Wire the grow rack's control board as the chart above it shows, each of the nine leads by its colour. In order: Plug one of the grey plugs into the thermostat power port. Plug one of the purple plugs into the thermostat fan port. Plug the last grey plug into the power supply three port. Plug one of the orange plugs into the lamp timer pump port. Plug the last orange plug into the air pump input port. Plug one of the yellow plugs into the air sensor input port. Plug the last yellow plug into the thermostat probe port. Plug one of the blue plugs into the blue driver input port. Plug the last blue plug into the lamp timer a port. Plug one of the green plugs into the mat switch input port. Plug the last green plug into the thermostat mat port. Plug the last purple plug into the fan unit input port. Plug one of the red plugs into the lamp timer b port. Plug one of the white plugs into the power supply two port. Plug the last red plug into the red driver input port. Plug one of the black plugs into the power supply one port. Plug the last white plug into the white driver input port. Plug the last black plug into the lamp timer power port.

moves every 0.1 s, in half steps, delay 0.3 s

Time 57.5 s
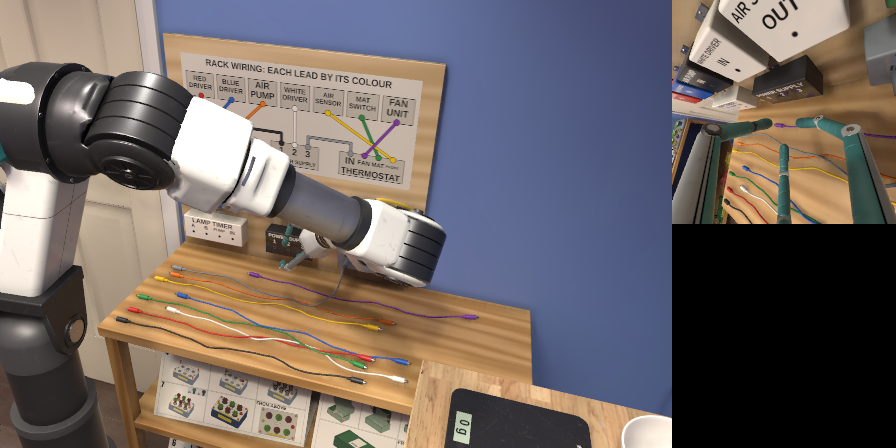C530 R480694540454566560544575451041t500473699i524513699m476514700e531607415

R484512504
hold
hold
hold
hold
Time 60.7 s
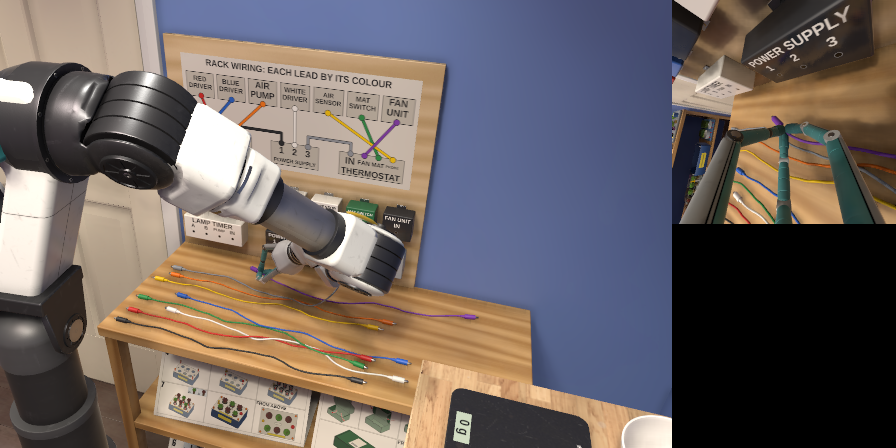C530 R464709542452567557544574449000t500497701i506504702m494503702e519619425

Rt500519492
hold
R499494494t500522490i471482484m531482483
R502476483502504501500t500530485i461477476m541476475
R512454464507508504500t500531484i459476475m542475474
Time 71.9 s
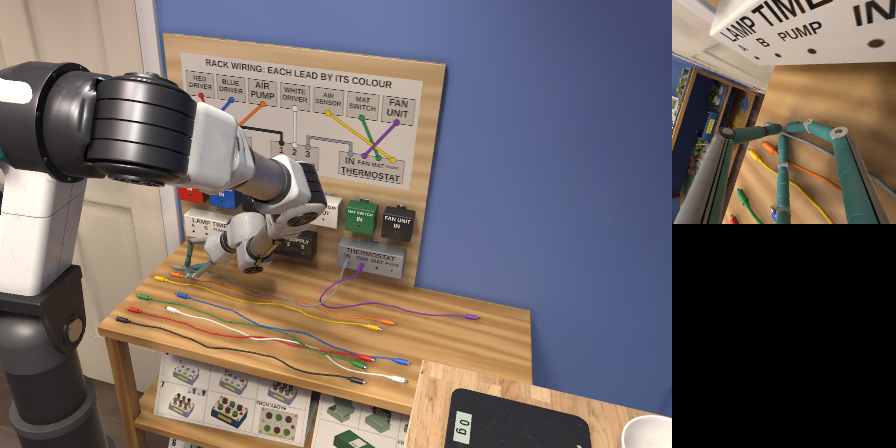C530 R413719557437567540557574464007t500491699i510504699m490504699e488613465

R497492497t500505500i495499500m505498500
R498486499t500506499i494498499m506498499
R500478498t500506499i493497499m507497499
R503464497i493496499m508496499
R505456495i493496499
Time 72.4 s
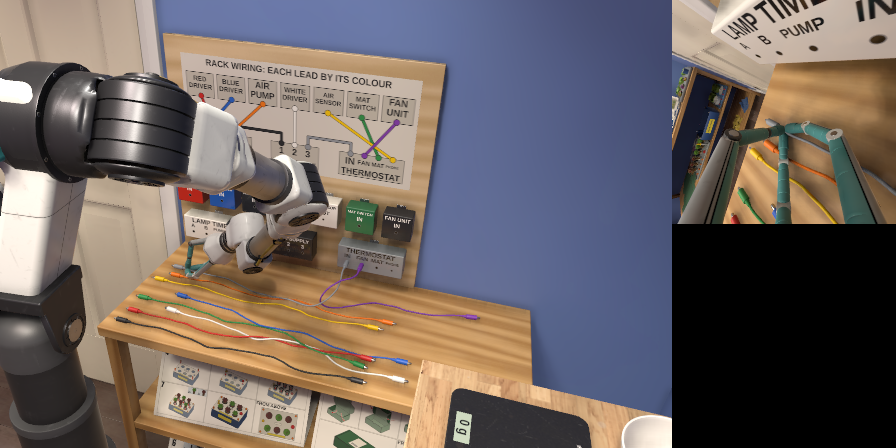C530 R412719557437567540557574464001t500496701i507504701m493504701e489612465

R504448493i494497497m506496497
R506450492t500512495i486492493m514492493
R503462493t500518492i478488489m522487488
Rt500521491i474485487m526485487
hold
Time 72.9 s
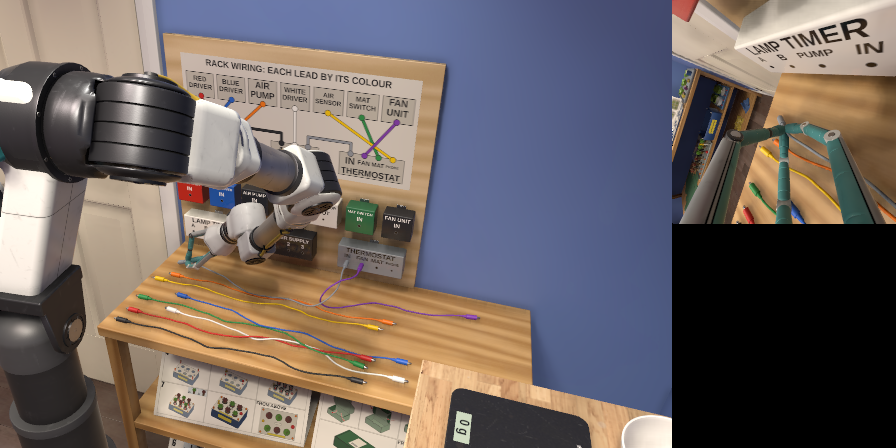C530 R414711556437567540557574464000t500497701i507504701m494504702e494607465

hold
hold
hold
hold
hold
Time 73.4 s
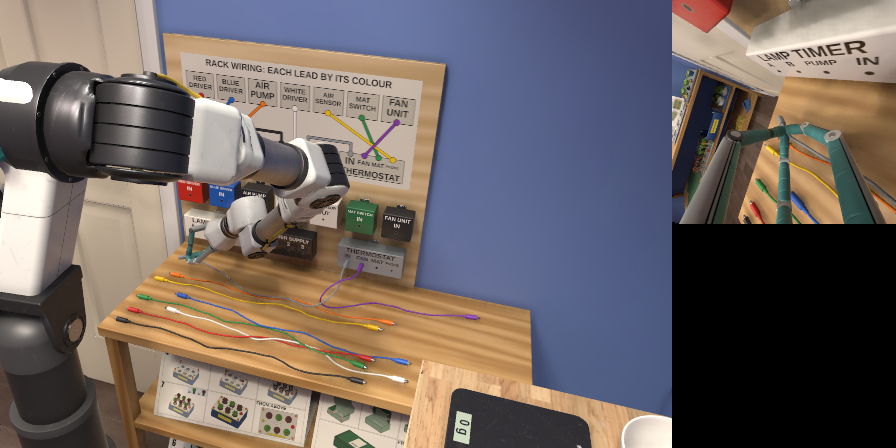C530 R414707556437567540557574464000t500498700i505504701m495504701e498603465

R505480485499504502500t500523490i471483485m529482484
R511460467496510507500t500531484i462477476m539477476
R526432445493520512500t500532483i460476475m540476474
R538416425491528514500m541476474
R560414416493538514500
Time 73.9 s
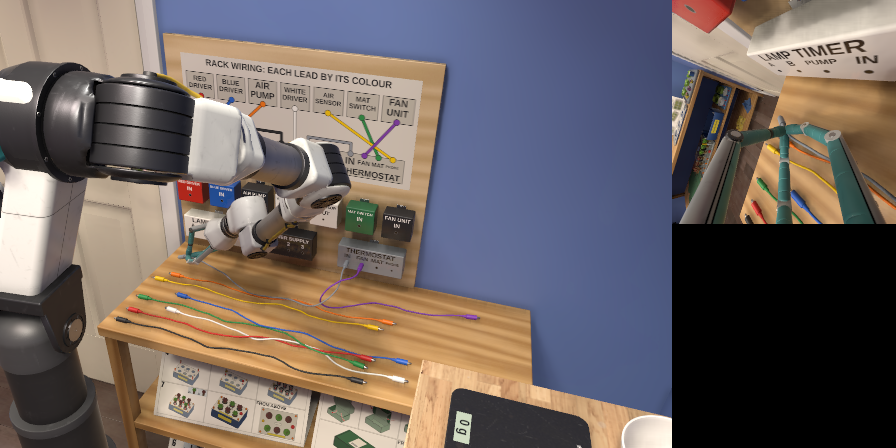C530 R414706555437567540556574463000t500498700i505504701m495504701e498603465

R576426414493544512500
R595452422494550508500
R606472434497554503500
R610494445501554498500e542550357
R610506454509554494500t500530485e523560363
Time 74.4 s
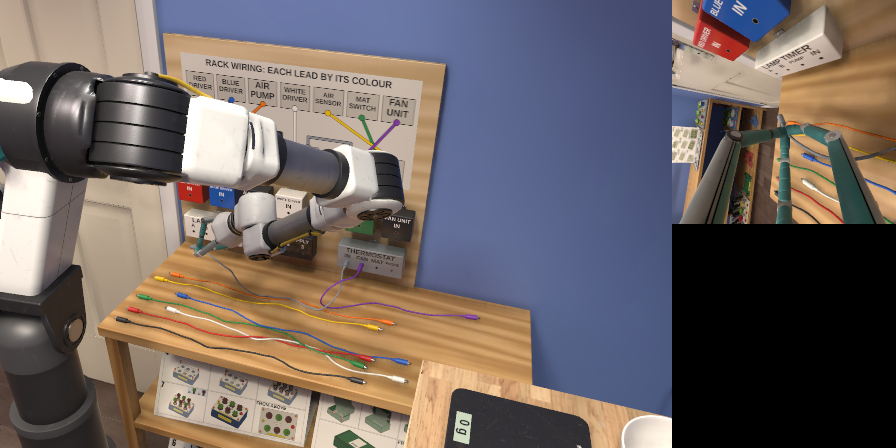C530 R427690540443564552537576447000t500500699i505504701m495505701e520598448

R607514457515554492500
R606516461519554492500
R603520468521554491500
R605526482521552491500
R598534506521548493500
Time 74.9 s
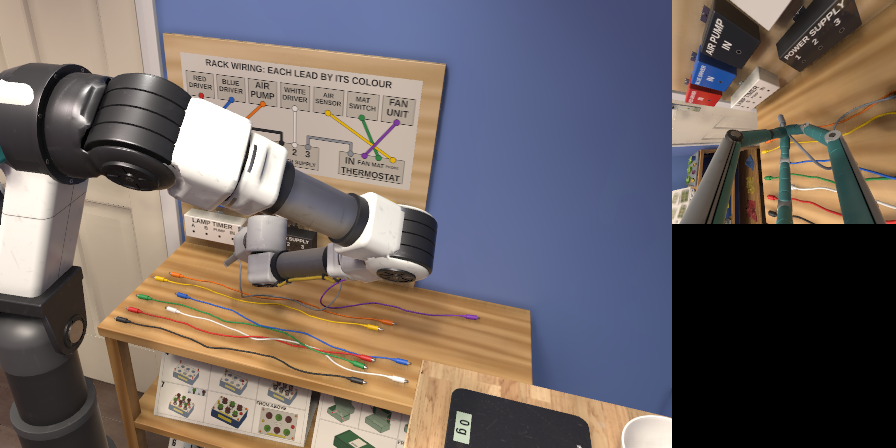C530 R453690530470563572515578439000t500500699i505504701m495505701e530607419

R590542532519542493500
R570542552514532497500
R552538556508522498500
R534528550504514499500
R519520539502508500500
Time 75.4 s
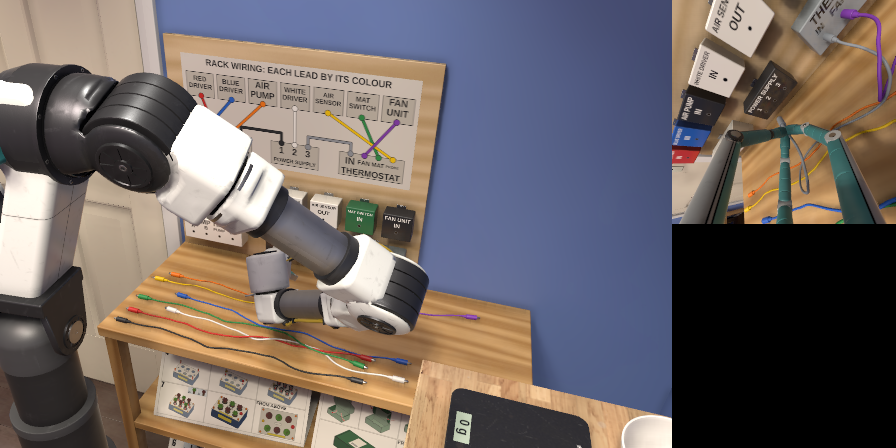C530 R478696531502552585498586448000t500500699i505504701m495505701e525619404

R509510522502506500500
hold
hold
hold
hold
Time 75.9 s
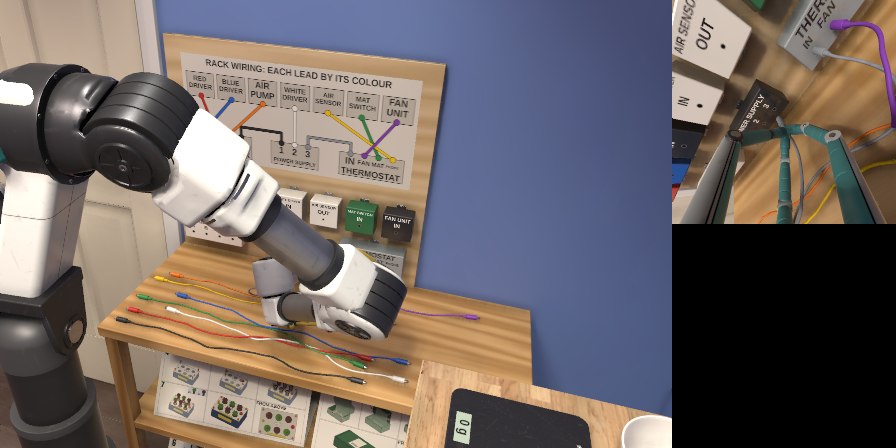C530 R485702540510549586494587451000t500500699i505504701m495505701e518626408

hold
hold
R497494507500506500500
R499490515500512500500
R498490519500514498500
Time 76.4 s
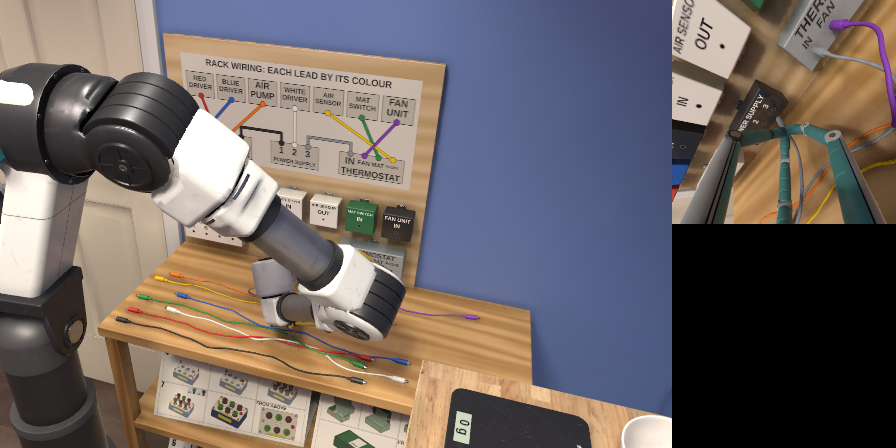C530 R485702541510549586494587451000t500500699i505504701m495505701e518626409

R500492518500512498500
R499494515
R503494512
Rm540474474
R502496510
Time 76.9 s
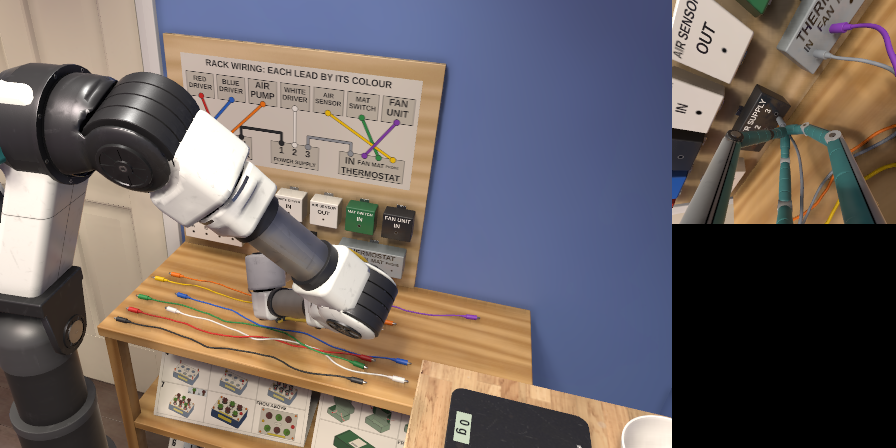C530 R485701543517550585491587451000t500501699i505505701m496505701e515628411

hold
hold
hold
hold
hold
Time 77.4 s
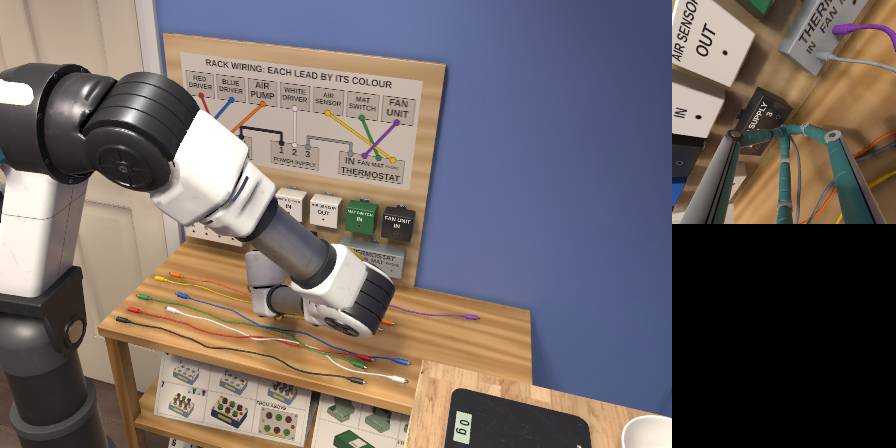C530 R486701545517550585490587451000t500501699i505504701m496505701e514629413

hold
R500498500
R500498502
hold
hold
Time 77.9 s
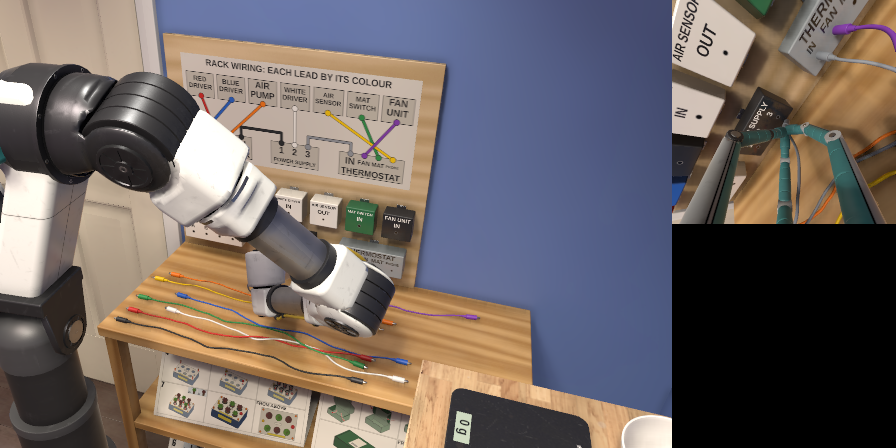C530 R486701545517549585490587451000t500501699i505504701m495505701e514629413

hold
hold
hold
hold
R499496502
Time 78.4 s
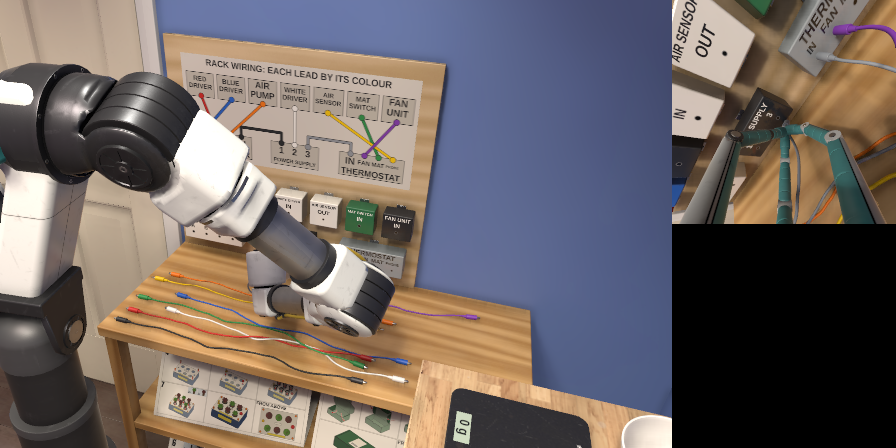C530 R486701546517549585490587451000t500501699i505504701m495505701e514629413

R499496504
hold
hold
hold
hold
hold
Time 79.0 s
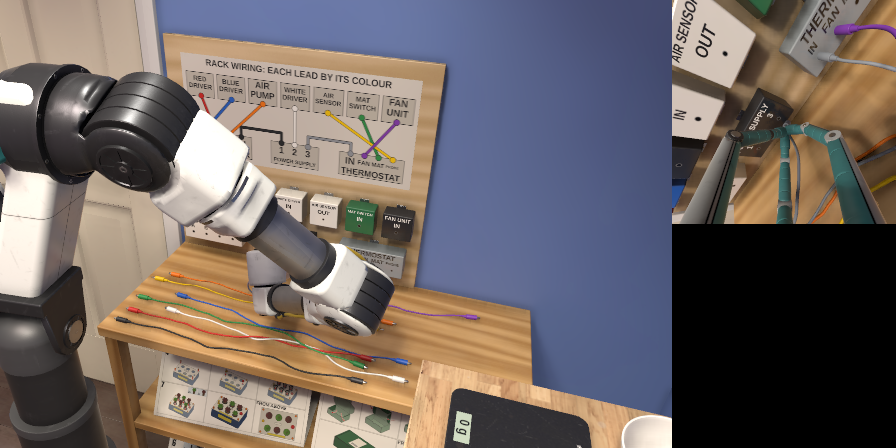C530 R486701546517549585490587451000t500501699i505504701m495505701e514629413

R497498497
R496498493
R496498493496498501500
R497498495490496502500
R498496499490494502500
R499496502490496502500
R499498504
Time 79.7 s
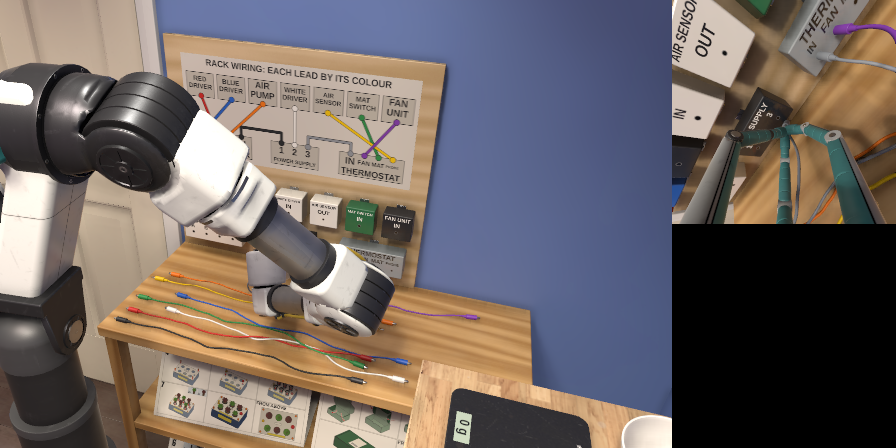C530 R486701545517550585490587451000t500501699i505504701m495505701e515628413

R499498504
R499498506
hold
R499496504
hold
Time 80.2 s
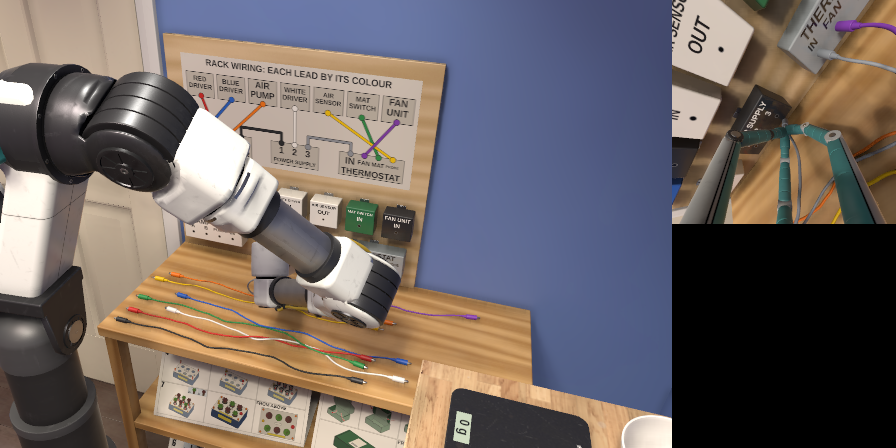C530 R486701546514555582490583446000t500501699i505504701m495505701e517626415

hold
hold
hold
R500496498
R500494500
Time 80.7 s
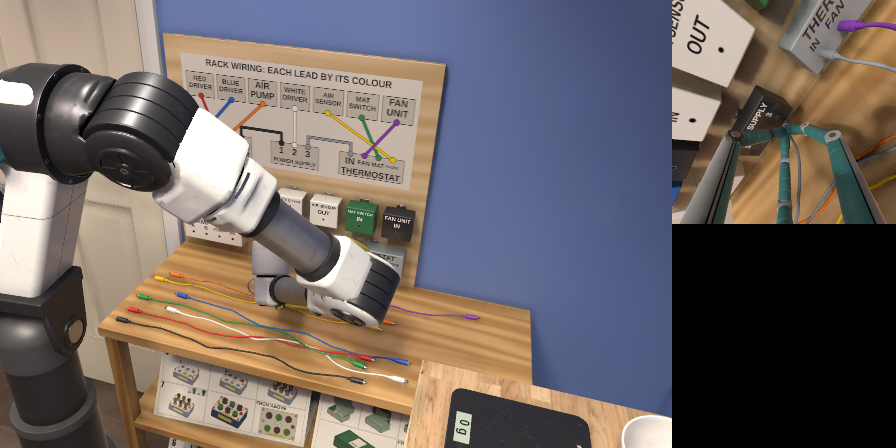C530 R486701547514555582490583446000t500501699i505504701m495505701e516626415

R501492504
R502492510
R503492512
R503492514
R503492514
R504492516
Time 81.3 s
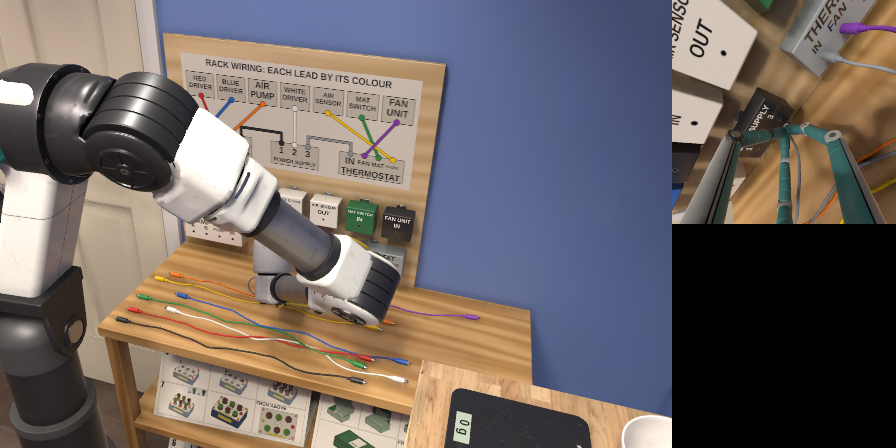C530 R487701548514555582490583446000t500501699i505504701m495505701e517626416

R504494516
R503494514
R502496508
R501496504
hold
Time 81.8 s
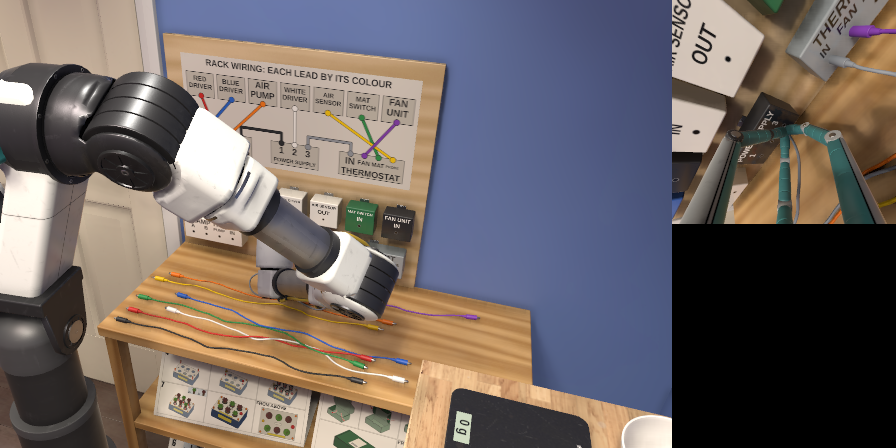C530 R488700551514555582490583446000t500501699i505504701m495505701e516625418

hold
hold
hold
hold
R491496479
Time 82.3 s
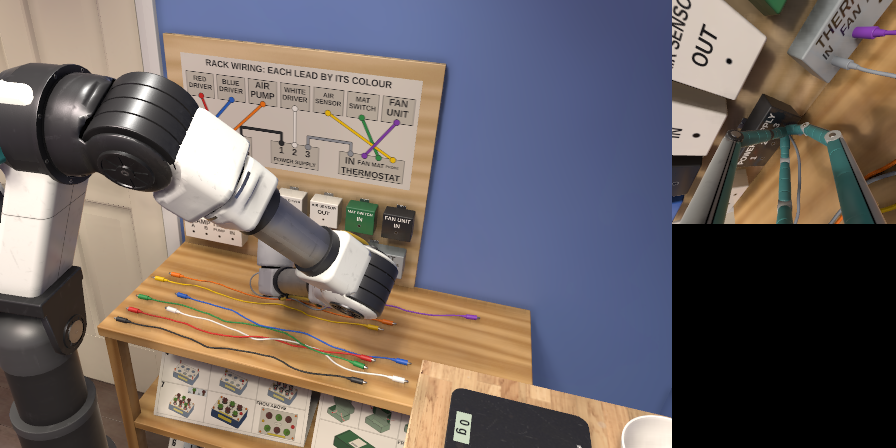C530 R488700552514555582490583446000t500501699i505504701m495505701e516625419

R486498458
R478500431500502500500
R471502420500506500500
R468508435498518500500
R470516462495530503500
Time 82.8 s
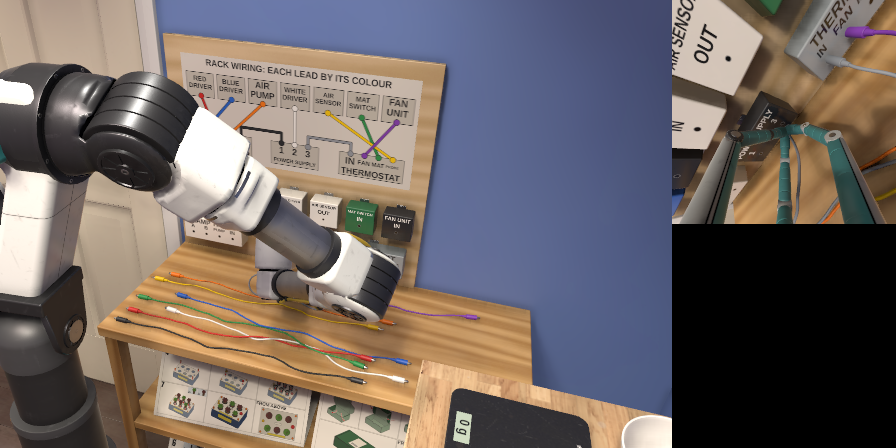C530 R487700548514555582490583445000t500501699i505504701m495505701e517625417

R474522486493538504500
R476526495493540504500
R477526499493542504500
R480524501493542504500e430538541
R480524503491542504500
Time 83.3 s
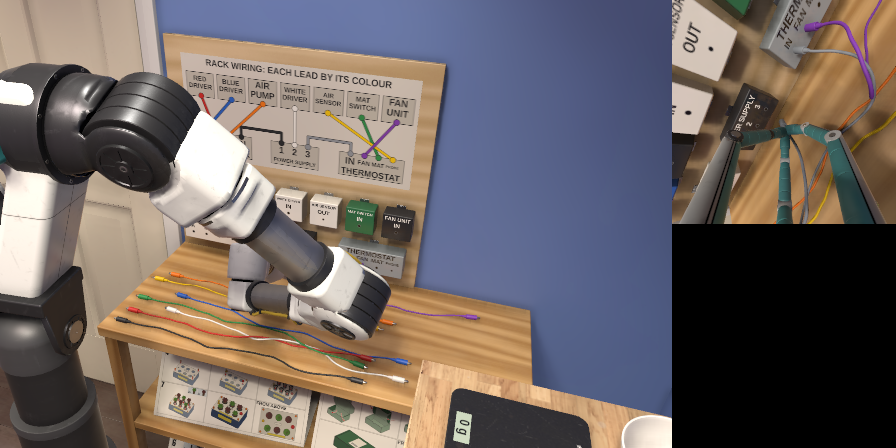C530 R483703538527558577479581446000t500501699i505504701m495505701e513630413

R481524505491542504500
R480524503493540504500
R482522502492536502500
R486528501494528501500
R490532500496520501500
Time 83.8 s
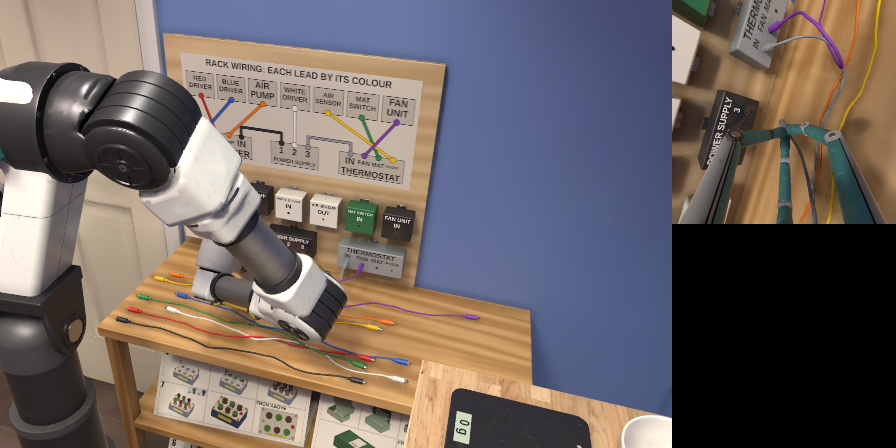C530 R480710537547564561459577451000t500501699i505504701m495505701e497639421

R496534499
R498526499
R498516499
hold
hold
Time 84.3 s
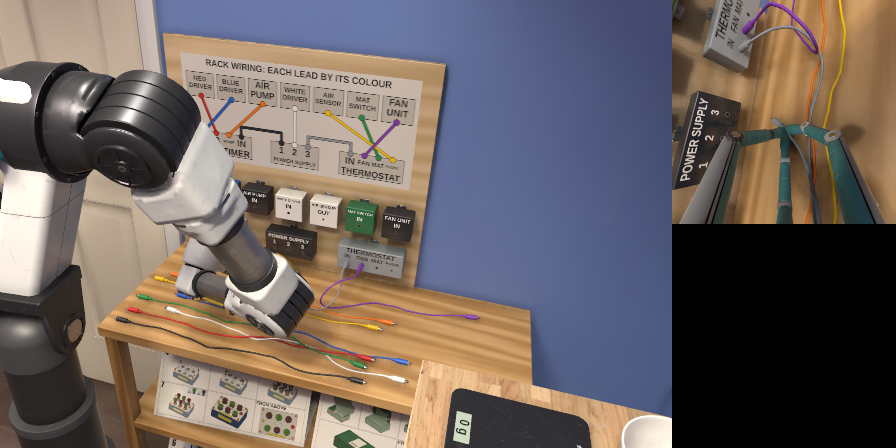C530 R479716537556566550451575456000t500501699i505504701m495505701e484643427

hold
hold
hold
R500498498
hold
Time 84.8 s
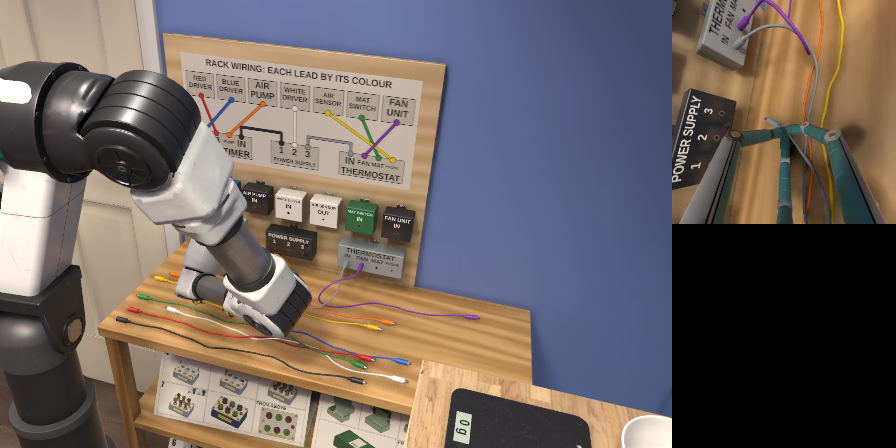C530 R479719537556566550451575456000t500501699i505504701m495505701e483643427

hold
R500498500
hold
hold
hold
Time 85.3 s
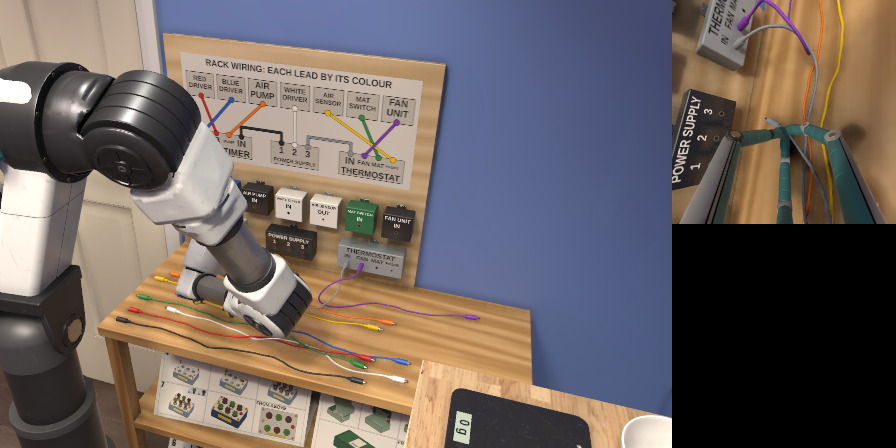C530 R479719537556566550451575456000t500501699i505504701m495505701e483643427

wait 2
Rt500526487i464478478m536477477
R498496499t500509494i481488489m519487488
Rt500490500i501500497m498499497
Rt500484501i509504499m491504499
Ri510506500m490506500
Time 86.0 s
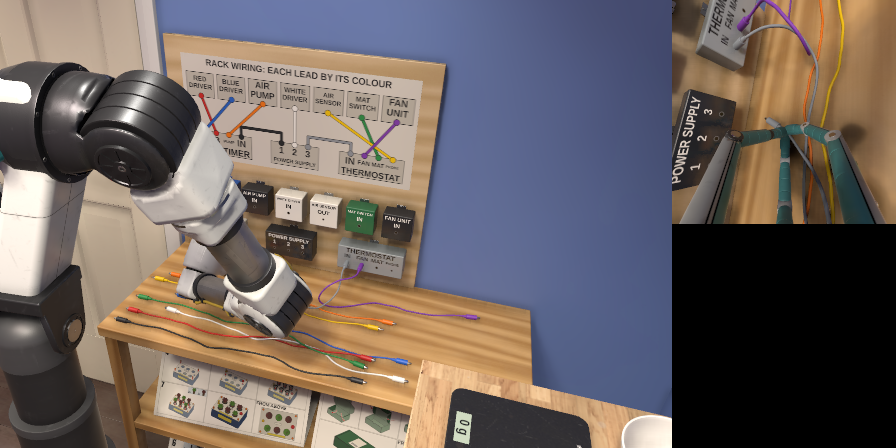C530 R479719537556566550451575456000t500500699i505504701m495505701e483643427

Ri509506501m491505500
Ri503502500m497502500
hold
Ri500501501
R500496498
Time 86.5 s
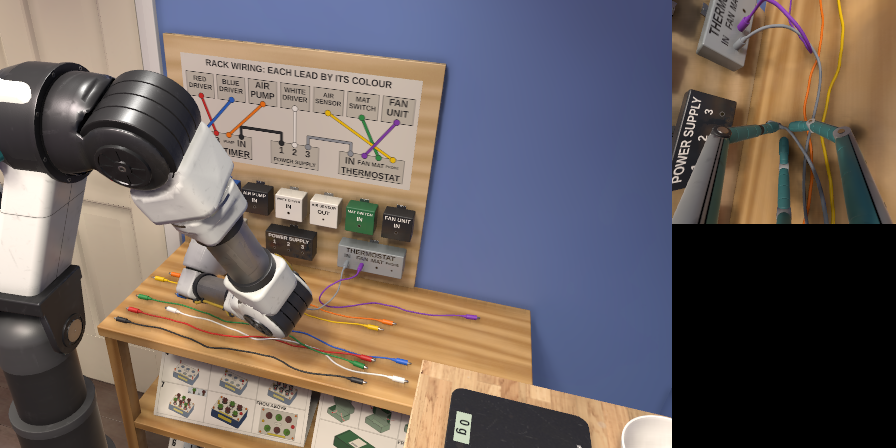C530 R479718537556566550451575456019t500484699i514508699m486508699e483643427

R500494500m500501501
R502494501i500501500
R503494503
R503496505m501499500
hold
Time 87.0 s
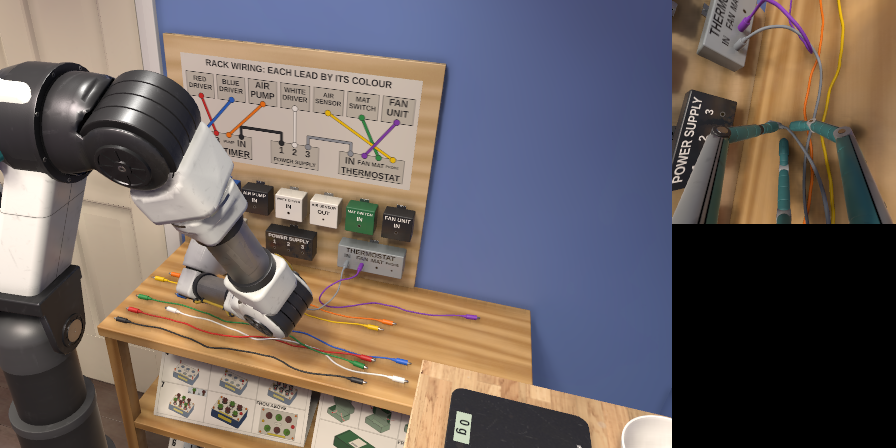C530 R479718537556566550451575456020t500484699i514508700m485509699e483643427

R501498504
Ri500499500
hold
R498496499
hold
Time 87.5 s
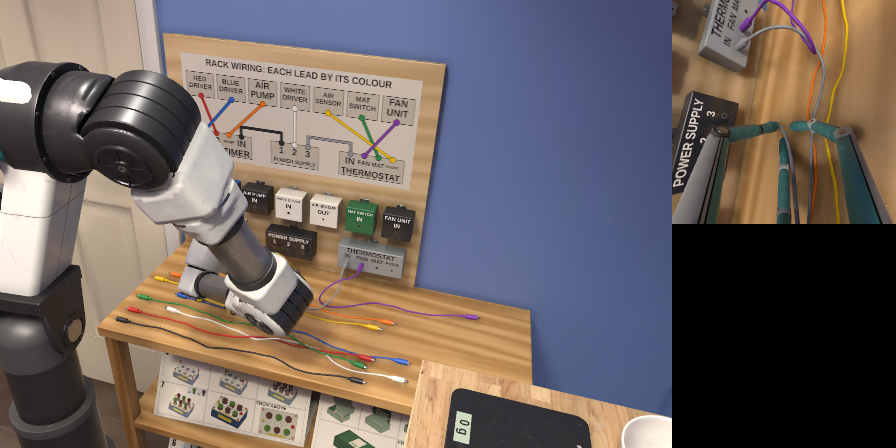C530 R480718538556566550451575456020t500484699i514509699m486508700e484643428

hold
hold
hold
Rt500505500i496498500m505497500
hold
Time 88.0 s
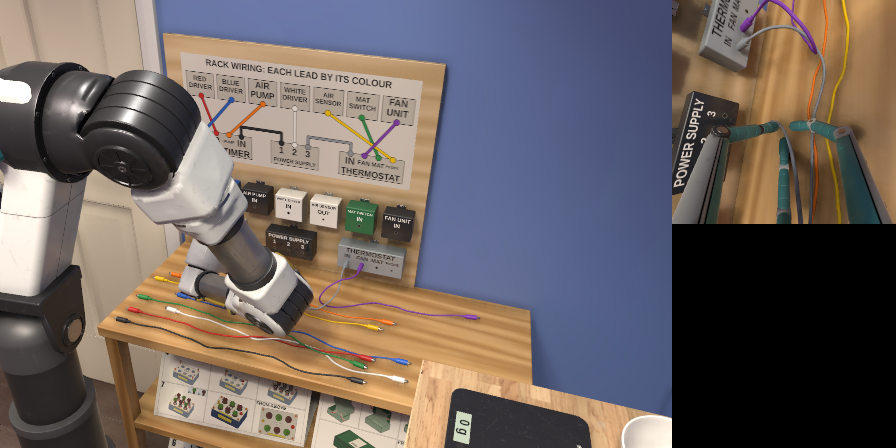C530 R480718538556566550451575456020t500484699i515508699m486508700e484643428

Ri496498500m505497500
R498498499t500505500i496498500m505497500
Ri496498500m505497500
Rt500505500i496498500m505497500
Rt500505500i496498500m505497500
